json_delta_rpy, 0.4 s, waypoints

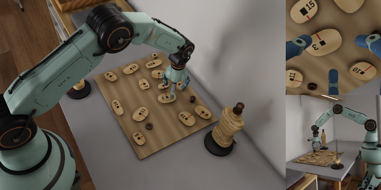R 603 -97 81, 0 -1 -100, 5 -100 1, 74, tips 0 -45 147, 39 23 147, -39 23 147. Base. Camera 3 -503 961, 43 43 -80, 73 -68 2

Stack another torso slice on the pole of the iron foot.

{"arm": {"position": {"x": -2.2, "y": -0.2, "z": -55.0}, "rotation": {"roll": 0.0, "pitch": 0.0, "yaw": -2.3}, "index": {"index_x": -0.1, "index_y": 0.0, "index_z": 0.1}, "middle": {"middle_x": 0.1, "middle_y": -0.1, "middle_z": 0.1}}, "base": {"forward": 0.3, "left": 0.2, "turn_left": 0.0}}
